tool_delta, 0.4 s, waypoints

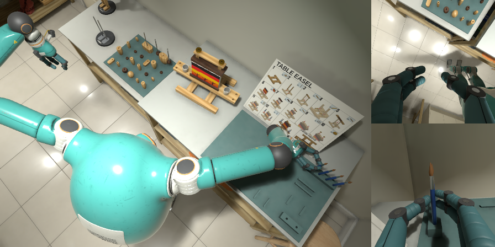R 574 1013 181, 73 0 -68, -68 0 -73, 6, tips 0 -12 145, 12 10 147, -12 11 147. L -562 800 579, 0 100 0, 95 0 -33, 30, tips 0 25 146, 12 -23 147, -12 -23 147. Base. Camera 1102, -2 93 36, 100 2 0

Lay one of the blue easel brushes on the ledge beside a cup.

R520500498499499502494t500506498i500496499m500497499 L500500500500500500499t500501500i500500500m500500500
